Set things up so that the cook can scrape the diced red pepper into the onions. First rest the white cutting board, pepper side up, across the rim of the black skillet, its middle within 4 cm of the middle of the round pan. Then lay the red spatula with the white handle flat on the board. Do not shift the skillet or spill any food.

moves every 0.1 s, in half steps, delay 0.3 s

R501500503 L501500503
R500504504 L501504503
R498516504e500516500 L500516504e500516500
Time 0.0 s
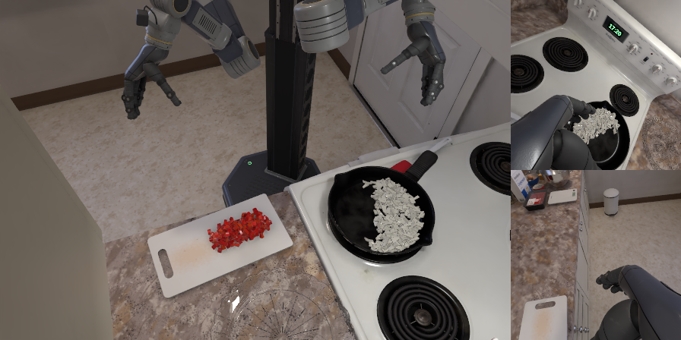C552 R437653414525577441405532501096t515488623i521606624m504606625r487607622l472604602e484668478 L579646420442554439419459541096t515512623i521394624m504394625r487393622l472396602e528606418

R499530502e501532498 L498530504e500532500
R499542502e500542500 L499542502e500542500
R499550502e499548506 L499552502e503544499
R501548503e500546504 L501548503e503542499
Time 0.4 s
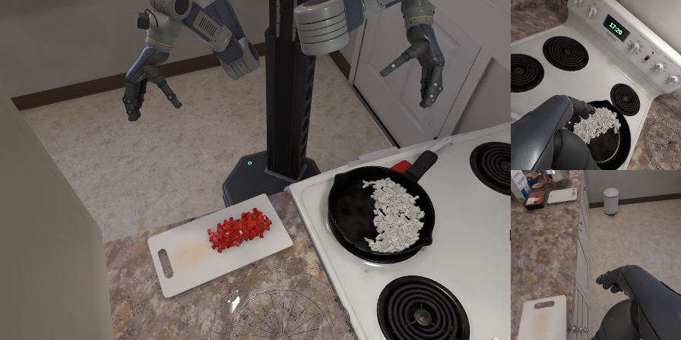C552 R437656414525577441405532501096t515488623i521606624m504606625r487607622l472604602e484669478 L579649420442555440419459541096t515512623i521394624m504394625r487393622l472396602e528607418

R500540504e500540500 L500540504e500540500
R500540504e500540500 L500538504e500540500
R499538502e500540500 L499538502e500538500
R499538502e500538500 L499538502e500538500
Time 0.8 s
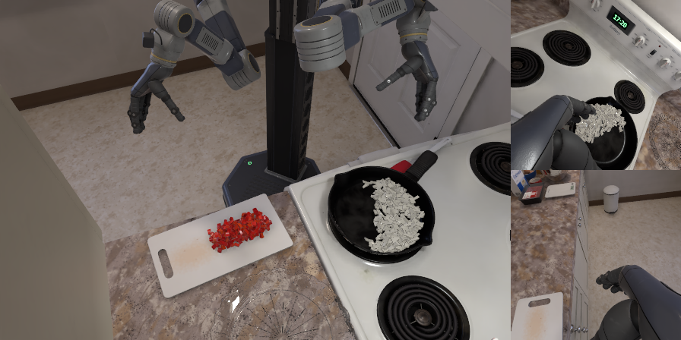C552 R437666414525577441405532501096t515488623i521606624m504606625r487607622l472604602e484679479 L579659420442555440419459541096t515512623i521394624m504394625r487393622l472396602e528617418

R501536503e501536498 L501536503e500538500
R500538504e501538498 L500538504e500538500
R500532504e500536496 L500534504e499536502
R499520502e499524493 L499520502e497528501
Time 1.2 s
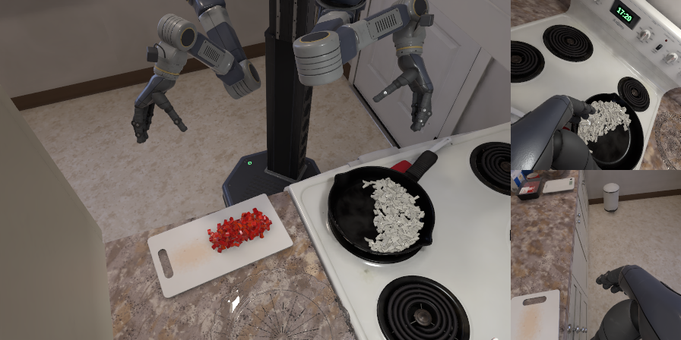C552 R437675414525577441405532501096t515488623i521606624m504606625r487607622l472604602e484688479 L579668420442554440419459541096t515512623i521394624m504394625r487393622l472396602e528625418

R499508502e500510496 L499506502
hold
hold
hold
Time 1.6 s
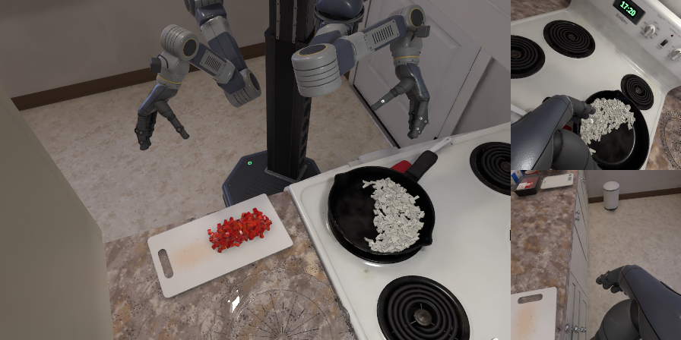C552 R437681414525577441405532501096t515488623i521606624m504606625r487607622l472604602e484695478 L579673420442554439419459541096t515512623i521394624m504394625r487393622l472396602e528633418

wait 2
Li498500500m500513500r500505501
Li496500500m500539491r500528499l501515506
Li495500500m501556468r501560478l505546502
Lm502545454r502558452l507563477
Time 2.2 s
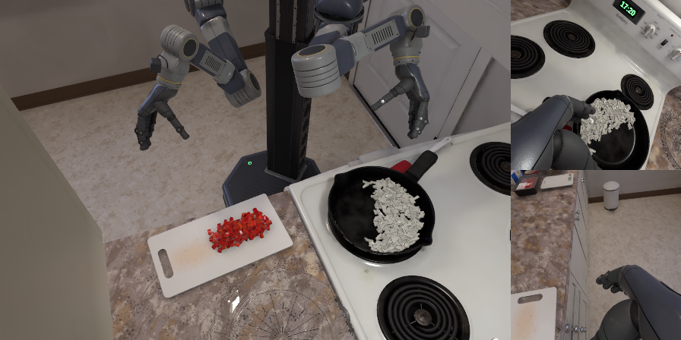C552 R437681414525577441405532501096t515488623i521606624m504606625r487607622l472604602e484695478 L579673420442554439419459541096t515512623i521394624m504394625r487393622l472396602e528633418

Li498500500m502521461r504532448l506546454
Lm501505480r502507468l503516461
Ll501500482
Lr500500498l500498495
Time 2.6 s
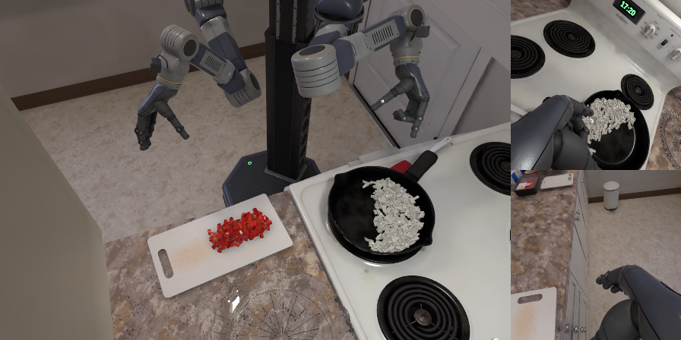C552 R437681414525577441405532501096t515488623i521606624m504606625r487607622l472604602e484695478 L579673420442555440419459541072t515512623i516396624m505455586r490459587l477455593e528633418

R497502503499500497500t500506501i500494501m500493500r500493500l500495503 L495502496t500494502i500506502r500500499l501500496e487498505
R491508500498500490500t500512501i500488501m500488500r500488500l500491505e503492497 L485504478499504497500t500488501i500511501e457488518
R481516498496500483500t500512501i500486501m500488500r500488500l500491504e508484492 L473508457500506496500t500489501i500512501e426492533
R473524497495500476500t500512500i500489500m500488500r500488500l501490504e505480489 L458512436500508491500t500489500i500511500l500500499e399520545
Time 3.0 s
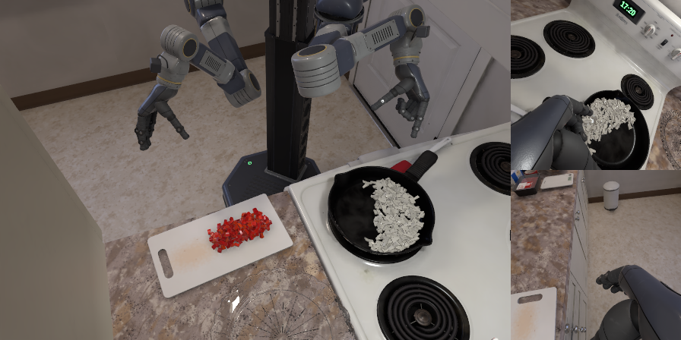C552 R437681414525577441405532501096t515488623i521605624m504606625r487606622l472604602e484695478 L579674420442555439419459541071t515512623i515395624m506456575r490460567l478461563e528633418

R464532497494500469500t500512500i500489500m500488500r500488500l501492503e492480483 L450516421500510489500t500490500i500512500e392540551
R462534496493500466500t500512500i500489500m500488500r500488500l500486502 L443518416500512489500t500489500i500512500e403544558
R465534495495500467500t500512500i500489500m500488500r500488500l500486501 L440518417498512490500t500489500i500511500
R465534495495500467500t500511500i500488500m500488500r500488500 L437516420498512490500t500490500i500505500e428556556
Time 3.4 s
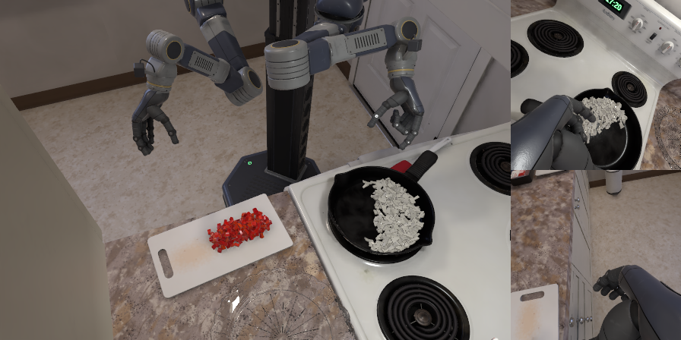C552 R433685413536570439411546500071t515504624i521589626m504590625r488590622l472592608e484692476 L572676408441557443419462546049t515498625i515410626m506456575r490460566l479461560e513634424

R465534495493502466500t500510500i500488500m500488500r500488500l500491499 L433518423500512489500t500492500i500505500e439560554
R465534495494502464500t500509500i500492500m500489500r500490500l500491500 L430520426500512489500t500498499i500506499m500500499e451550553
R465534495496500465500t500509500i500494500m500495500r500495500l500496500 L426518430499512488500t500501500i500502500e460542552
R465534495495500467500t500503500m500497500r500497500l500496500 L422518435499512488500t500497500i500504500e465538550
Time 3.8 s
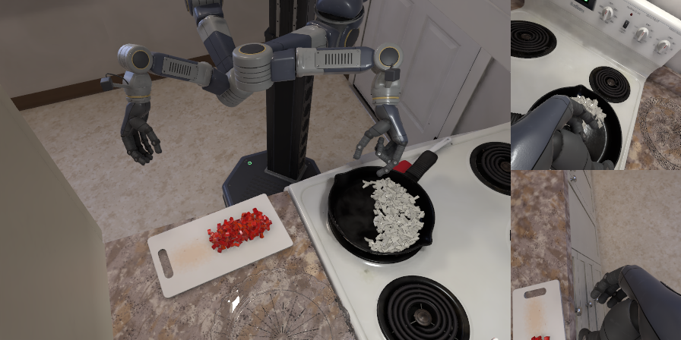C552 R426692411553556436426567497041t515518624i521574626m504574625r488574622l472577610e479689472 L558680390440562449422468554030t515484625i515422626m506456575r490460566l479461560e494644436

R465534495493500466500 L417518441499514487500t501485498i501513498m500500498r500499498l500500498e469534550
R467534496493500466500t500504499i500496499m500497499l500498500 L414518447499514487500t500498500i500501500m500500501r500499500l501500500e475532546
R467534496495502467500t500502500i500499500m500499500 L412520451499514488500i499495500l500500501e480528541
R467536494495502467500 L410520456499514488500i499492501r500500501l500500501e482526540
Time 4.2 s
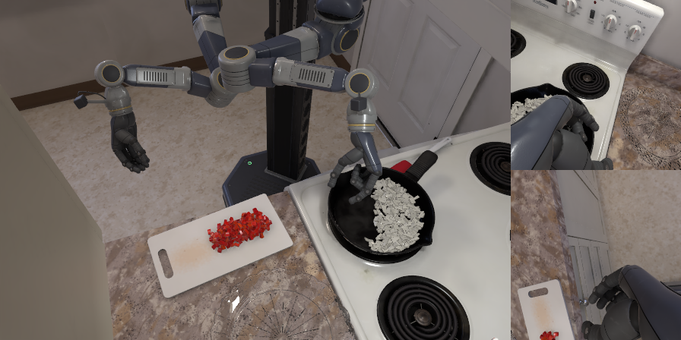C552 R418699410566537434447585494025t515526625i521566626m504566625r488567622l472569609e470685467 L541684374441567455425475561024t515481624i516427625m506456574r490460566l479461560e485654448

R467536494493500466500 L408522462500514489500e487522534
R466534494493500466500 L404522464500514489500
R467534494495502467500 L404522469499514488500
R469534495495502467500 L402522474499514488500
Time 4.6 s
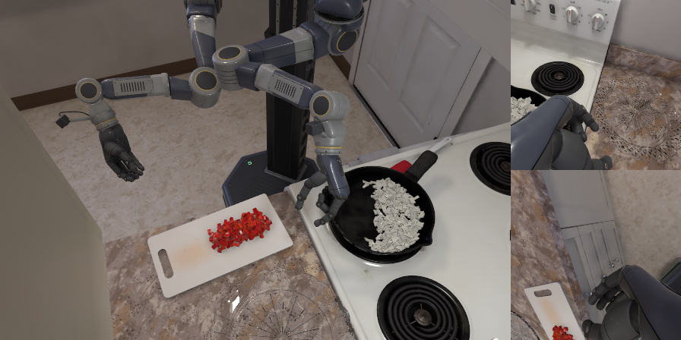C552 R411706408572515433471595490022t515528624i521565626m504565625r488566622l472568609e459683465 L521689363443573462430482570024t515480624i515426625m506456574r490459566l479461560e480660457

R473532497495500472500 L402522479499512488500
R479524497496500479500 L402524483499512488500e496514518
R487514499499500488500 L401524487500514489500
R496506500500502496500 L402526490500514489500
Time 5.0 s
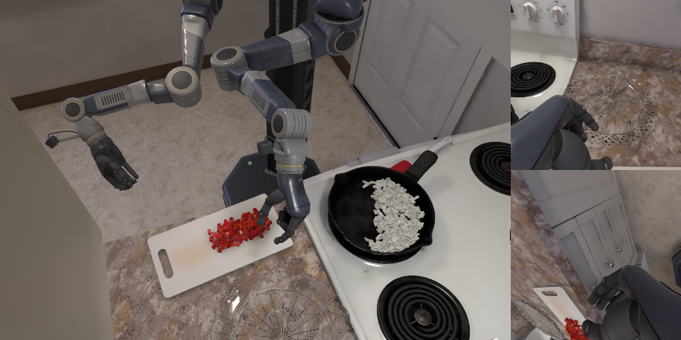C552 R404713406573493432496599486022t515528625i521565626m504565625r488566622l472568609e444682466 L499694357446578468437488577025t515481624i515426625m506456575r490459566l479461560e479665463

L401526491500514489500
R502500501500500500500 L400526493500512491500
L401528496500512491500e504510495
R501500503 L400530500498514490500e504508491
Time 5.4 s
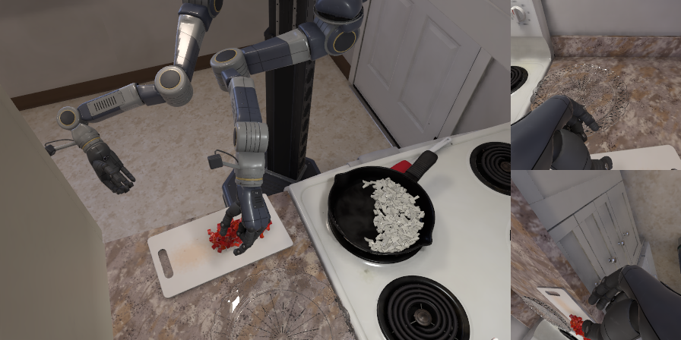C552 R401715406572486432504599484022t515528624i521565626m504565625r488566622l472568609e437683467 L477700354450582474445493583025t515481624i515426625m506456575r490459566l479461560e478669466

L401528502498514490500e506508485
L404528504500512489500
L415526504500510491500
L435522504500508496500
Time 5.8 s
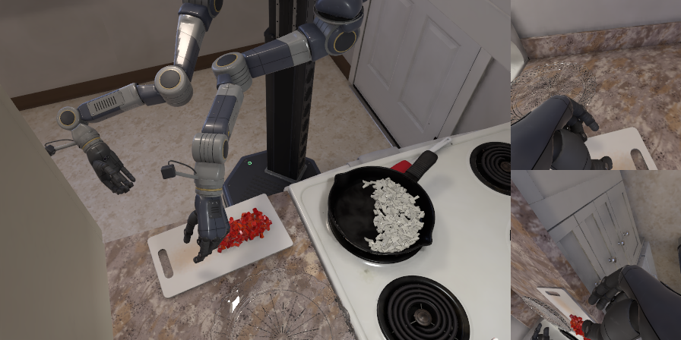C552 R401715406572486432505599484022t515528624i521565626m504565625r488566622l472568609e437683467 L454707353454586478453497588025t515481624i515426625m506456575r490459566l479461560e479672465

L459512504499506497500
L484504502
L499500502500500500500
hold
